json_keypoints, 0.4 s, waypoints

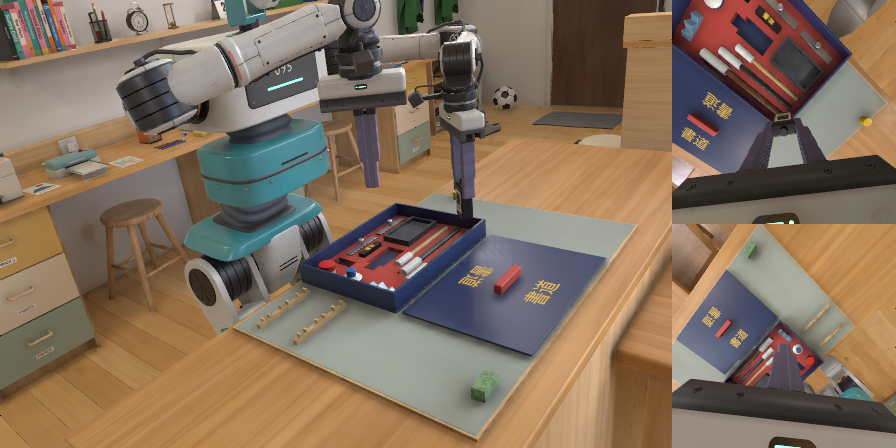R 456 -134 246, 0 -1 -100, -82 -57 1, 0. L 455 155 121, 0 0 -100, -75 66 0, 39. Base. Camera 1000 -792 554, -64 66 -41, 75 65 -14
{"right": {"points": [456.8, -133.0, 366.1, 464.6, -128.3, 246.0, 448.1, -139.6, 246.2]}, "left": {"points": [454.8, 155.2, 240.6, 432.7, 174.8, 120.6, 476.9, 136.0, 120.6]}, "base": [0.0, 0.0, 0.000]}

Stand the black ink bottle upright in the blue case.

{"right": {"points": [456.8, -133.1, 366.1, 464.6, -128.3, 246.0, 448.1, -139.6, 246.1]}, "left": {"points": [397.8, 56.7, 227.8, 374.0, 63.6, 107.8, 421.3, 50.5, 107.7]}, "base": [0.0, -0.1, 0.000]}
